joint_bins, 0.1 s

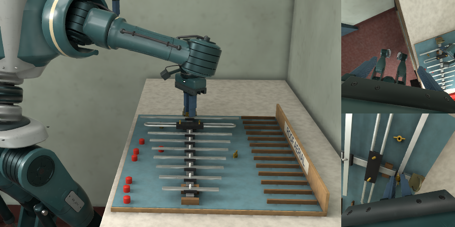R joints 55 67 -69 110 -107 83 -116, 405 -327 58, 0 0 -100, 39 92 0, 14. L joints 110 14 -81 101 -68 99 -90, 352 -10 337, 0 0 -100, 0 -100 0, 110. Torso joints 385. Base. Camera -775 -1076 564, 77 54 -34, 57 -82 0

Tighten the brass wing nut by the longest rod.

128 128 128 128 128 128 127 0 128 128 128 128 128 128 128 255 128 128 128 128
